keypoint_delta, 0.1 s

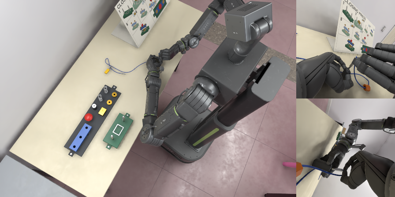R 152 1208 712, -96 27 12, -19 -25 -95, 0, tips 14 33 91, 16 43 92, 6 38 53, -9 36 47, -18 35 43. L 159 1263 719, 61 40 69, 76 -5 -64, 7, tips 16 -25 91, 16 -51 92, 5 -38 52, -9 -36 47, -18 -35 43. Base. Camera 1292, 7 94 35, 100 -8 0

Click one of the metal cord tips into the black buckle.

R496494504505516501503512493t502511494i502490493m500500500r500500500l500500500 L500501500495499504506499495t502482490i502517488m500500500r500500500l500500500 B500500500
